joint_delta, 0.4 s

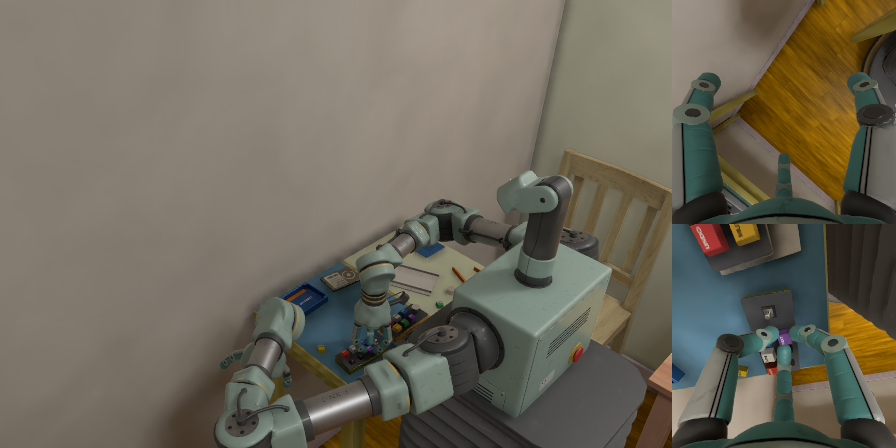R joints 76 9 -90 110 -141 113 109, 376 38 42, 0 0 -100, -71 71 0, 15, tips 0 -16 147, 13 7 148, -14 8 147. L joints 70 73 -74 131 -149 107 -87, 418 369 105, 30 12 -95, -32 -92 -21, 142, tips 0 82 147, 71 -41 147, -71 -41 147. Torso joints 342. Base. Camera -406 955 1211, 58 -59 -56, -70 -72 2

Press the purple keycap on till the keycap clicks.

R500500500500500500500485t500505497i493497496m507496496 B500500500
